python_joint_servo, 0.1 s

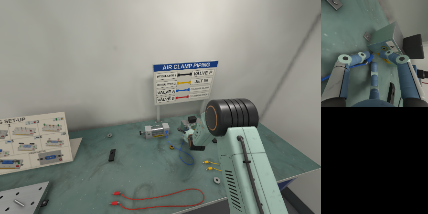R joints 11 40 109 6 -36 60, 635 -153 879, 81 -23 -54, 1 -91 41, 27, tips 0 -21 146, 18 11 147, -19 11 147. Torso joints 260. Base. Head -13 33. Camera 60 189 1528, 81 -19 -55, -23 -97 0
arm.servo_j([0.198, 0.706, 1.906, 0.097, -0.620, 1.052])
arm.gripper.move(0.027)
arm.move_thumb(0.000, -0.021, 0.146)
arm.move_index(0.018, 0.011, 0.147)
arm.move_middle(-0.019, 0.011, 0.147)
torso.move(0.260)
base.move(0.000, 0.000, 0.000)
head.move(-0.233, 0.584)

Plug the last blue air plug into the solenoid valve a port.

arm.servo_j([0.197, 0.724, 1.896, 0.100, -0.627, 1.052])
arm.move_index(0.019, 0.011, 0.147)
arm.move_middle(-0.019, 0.010, 0.147)
